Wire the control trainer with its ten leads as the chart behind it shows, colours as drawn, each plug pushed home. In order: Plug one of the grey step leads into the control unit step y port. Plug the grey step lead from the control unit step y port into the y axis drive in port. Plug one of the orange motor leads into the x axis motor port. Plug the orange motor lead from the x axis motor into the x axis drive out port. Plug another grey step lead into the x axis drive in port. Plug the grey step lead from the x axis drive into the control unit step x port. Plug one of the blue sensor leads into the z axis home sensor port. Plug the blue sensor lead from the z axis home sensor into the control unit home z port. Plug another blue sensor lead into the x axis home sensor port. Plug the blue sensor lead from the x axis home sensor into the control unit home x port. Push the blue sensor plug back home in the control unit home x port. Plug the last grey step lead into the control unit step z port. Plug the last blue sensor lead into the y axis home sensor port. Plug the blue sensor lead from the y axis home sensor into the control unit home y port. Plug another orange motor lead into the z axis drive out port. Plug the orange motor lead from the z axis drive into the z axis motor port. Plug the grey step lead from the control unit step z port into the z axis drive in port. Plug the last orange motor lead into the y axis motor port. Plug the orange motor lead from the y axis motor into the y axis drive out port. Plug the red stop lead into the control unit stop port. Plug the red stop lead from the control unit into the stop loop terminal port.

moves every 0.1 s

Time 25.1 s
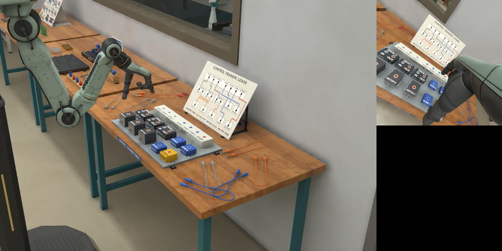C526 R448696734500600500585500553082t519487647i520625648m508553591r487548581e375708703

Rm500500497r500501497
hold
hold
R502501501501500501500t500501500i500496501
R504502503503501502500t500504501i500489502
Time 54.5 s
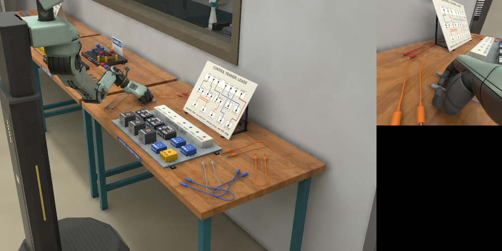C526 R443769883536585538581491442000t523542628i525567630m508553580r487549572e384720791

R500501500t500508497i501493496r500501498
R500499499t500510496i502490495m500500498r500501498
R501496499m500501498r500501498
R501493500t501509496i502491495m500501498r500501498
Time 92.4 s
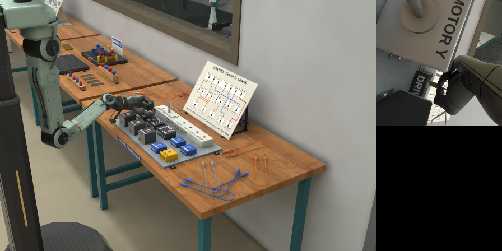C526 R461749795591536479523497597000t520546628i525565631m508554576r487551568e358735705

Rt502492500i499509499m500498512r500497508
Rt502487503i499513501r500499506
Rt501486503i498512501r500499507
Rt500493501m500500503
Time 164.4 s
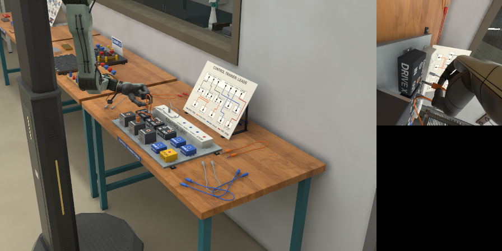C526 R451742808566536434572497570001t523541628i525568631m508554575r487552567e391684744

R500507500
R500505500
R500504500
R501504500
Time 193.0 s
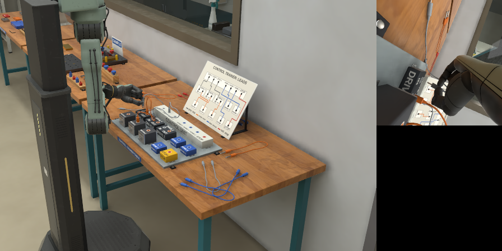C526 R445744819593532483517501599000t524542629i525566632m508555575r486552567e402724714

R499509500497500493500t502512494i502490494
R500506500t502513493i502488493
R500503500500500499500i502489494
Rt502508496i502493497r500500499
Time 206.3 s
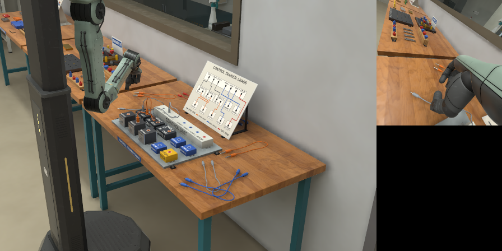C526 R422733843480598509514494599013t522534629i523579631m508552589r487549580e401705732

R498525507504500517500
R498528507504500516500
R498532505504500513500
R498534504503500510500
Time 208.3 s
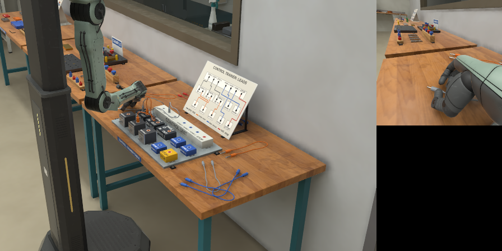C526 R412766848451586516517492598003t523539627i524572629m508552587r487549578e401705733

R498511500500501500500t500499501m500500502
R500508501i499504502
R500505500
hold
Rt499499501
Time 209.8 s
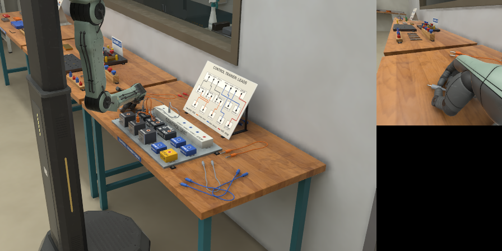C526 R412768848452586516518492598000t523542629i524567631m508552590r487549580e401705734

Rt499501499i500498498m500500499r500500499
Rt499502499i501497498m500499496r500500496
hold
Rt499503500m500500496r500500496
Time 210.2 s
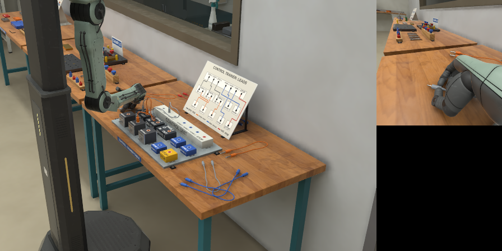C526 R412769848452586516518492598000t523541628i525566630m508552586r487549576e401705734

Ri500497499m500500496r500500497
Rt499503499m500500496r500500497
Rm500500496r500500497
Rt500505499i501495498m500500497r500501497
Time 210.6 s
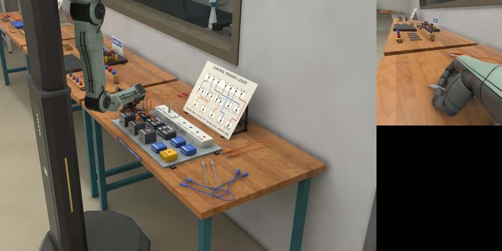C526 R412769848452586516518492598000t523542628i525566631m508552581r487549572e401705734

R500501501t500508497i502492496m500501497
R500499501t500511495i502490494r500501498
R500496500m500501498r500501498
R500494500t500510496i501491495m500501497r500501498
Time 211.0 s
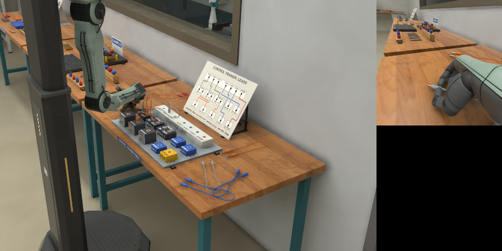C526 R412767848452586516518492598000t523542628i525566631m508553578r487550569e401705733

R500492500t500507497i501494497r500501498
R499490500t500505498i501495498r500501498
R499489500
R500490500i501495497
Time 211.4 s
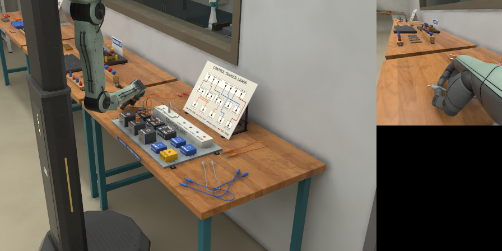C526 R412763848452586516518492598000t523542629i525566631m508554576r486552567e401705733

R500492500
R500495500
R500497500
hold
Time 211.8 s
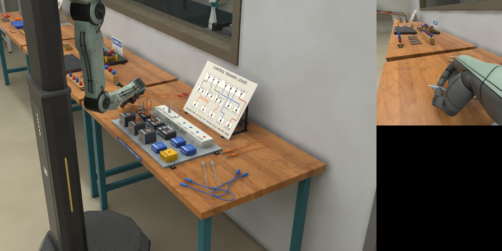C526 R412761848452586516518492598000t523542629i525566631m508554576r486552567e401705732

hold
hold
R500496500t501507497i502493497
R500490500t501508497i502493496
R501482499i501493496
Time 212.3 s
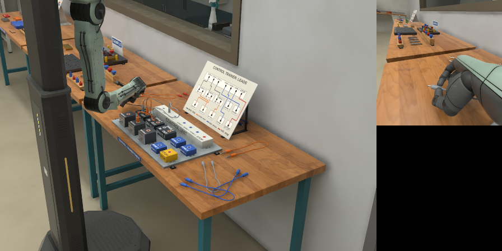C526 R412759848452586516518492598000t523542629i526566631m508554576r486552567e401705732

R503475498
R508468497t501509496i501492495
R514463495t501510495i502490494
R523464492499500499500t501512494i502489493
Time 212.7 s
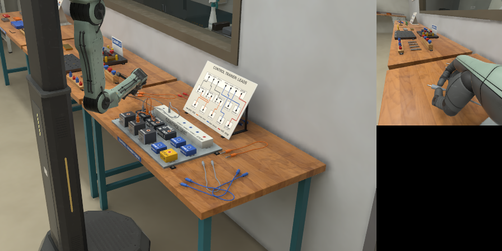C526 R415746847452586517518491598000t523542629i525566631m508554576r486552567e401705732

R528468490498500498500t501513493i502487492
R531474489497502496500t502515492i503486491
R531481489495503494500t502517491i503485490
R528487490493504491500
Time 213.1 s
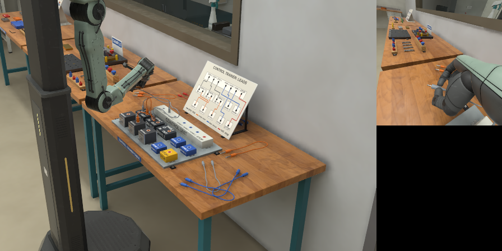C526 R428734842458589514521494598000t523542629i525566631m508554576r486552567e403705734

R525491491491505488500
R521493492490506487500t502516491i502484490
R519494493490506487500
R518496494490506486500
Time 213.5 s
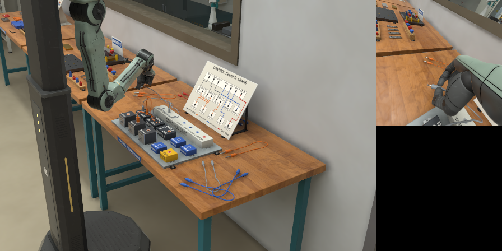C526 R439731838476597505529502596000t523543629i525566631m508554576r486552567e404705737

R516496494490506486500
R515496494491507486500
R515497495491507486500
R514498495490506486500
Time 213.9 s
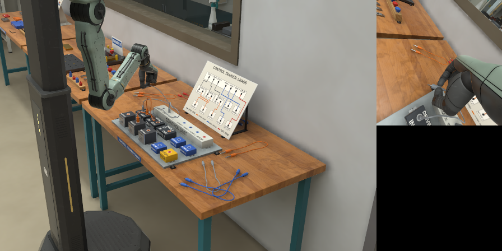C526 R447730835496600493540508591000t523543629i525566631m508554576r486552567e405705740

R514498495490506487500
R514498496490506487500
R513498496490506486500
R512499495491506486500
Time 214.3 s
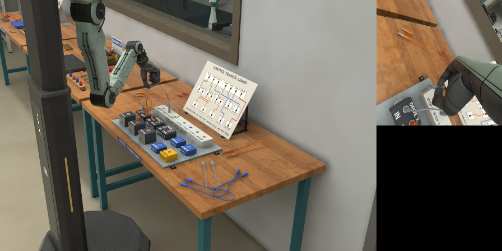C526 R454729832515596478551512585000t523543629i525566631m508554576r486552567e405704744

R512499495491506487500
R512499496490507487500
R511500496490507486500
R511500497491506486500
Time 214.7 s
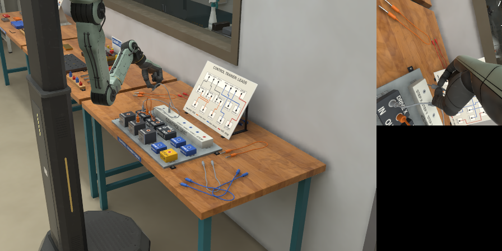C526 R460728830530588463562512578000t523543629i525566631m508554576r486552567e405703748

R511500496491506487500
R511500496490506487500t502515492i503486491
R511500497490506487500t501510495i502490494m500501499
R510501497491506487500t501508496i501492495
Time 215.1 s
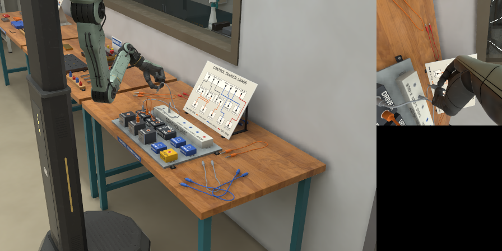C526 R465728827542574448571509570000t523543629i525566631m508554576r486552567e405702753

R509501497491506486500i501493496
R509503497491506487500i501492495
R508506497492505489500t502510495i502490494
R507510498494504491500t502512494i503489493m500499501
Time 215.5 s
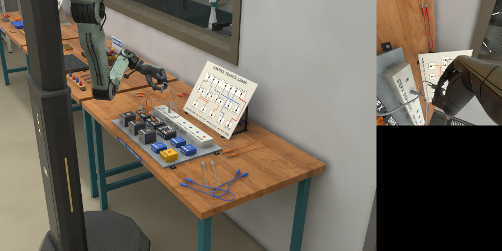C526 R470728825550557435578503562000t524542629i525566631m508555575r486552567e405701758

R505515498495503493500t501508496i501493496m500499500
R503518498497502495500t501509496i501491495
R501517499t501508496
R501513500500500500500t501510495
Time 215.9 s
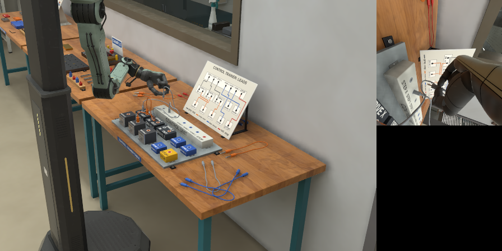C526 R471735825552550430580500559000t524542629i525566631m508554575r486552567e405701760

R500508500t501509495
R500504500500500500500t501508496i501493496
R500502500
R500501500
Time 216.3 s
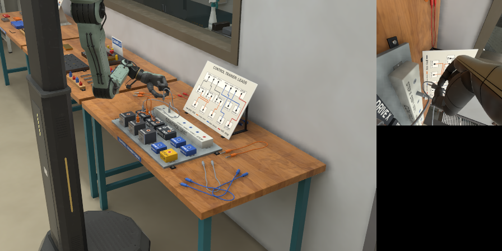C526 R472737825551550430580500559000t524542629i525566631m508554575r486552567e405701760

hold
hold
hold
R500502500
R500506499499500499500
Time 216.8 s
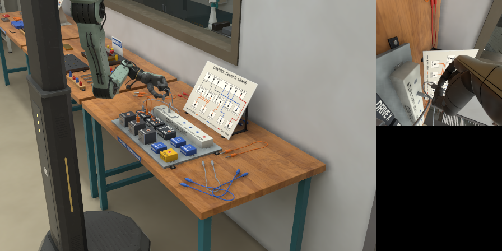C526 R472738825552550430580500559000t524542629i525566631m508554575r486552567e405701760

R500510499498500498500
R500513499497500497500
R500514499497500497500
R499513499498500498500t500508496i502492495m500500501
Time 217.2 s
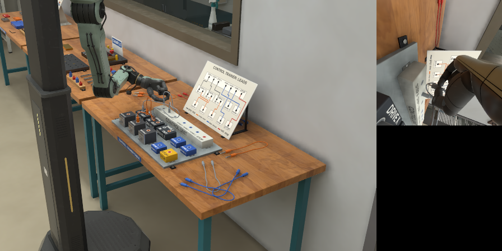C526 R472744824553545428581499559000t524542629i525566631m508554575r486552567e405700762

R499510499499500499500
R500507500
R500505500
R500504500
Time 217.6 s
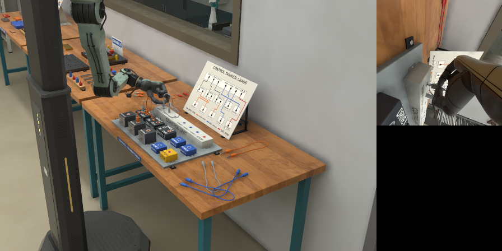C526 R471747824554544428581499559000t523542629i525566631m508554576r486552567e405700763

R500504500
R500505500t500509496i501491495
R500506499t500510495i501489494
R500506499t501512494i502488493
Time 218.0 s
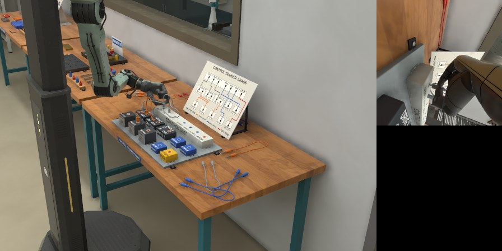C526 R471748824554544428581499559000t522543629i525566631m508554576r486552567e405699763

R500506499t502513493i503486492
Rt502515492i503485491
R500503500t502516492i503483490
hold
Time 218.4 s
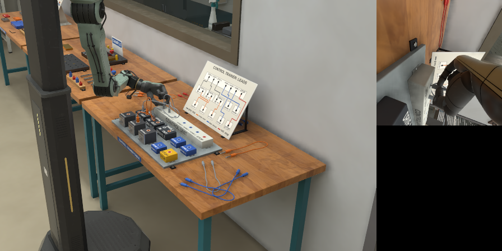C526 R472749824554544428581498559000t522543629i526567632m508554576r486552567e405699764

hold
Ri502483489
hold
hold
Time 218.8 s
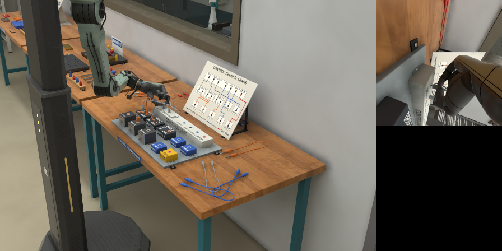C526 R471749824554544428581499559000t521543629i525567632m508554576r486552567e405699764

hold
hold
R500501499499500500500t502509496i502490495
R500500500t500501500i500499500
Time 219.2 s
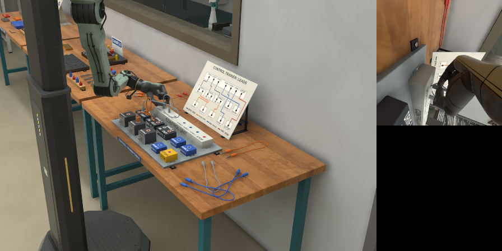C526 R471749824554544428581499559000t521543629i525567632m508554576r486552567e405699764

R501499500t500499500i500501500
R501498499
R501495498t500499500i500501500
R501493498t500499500i500501500
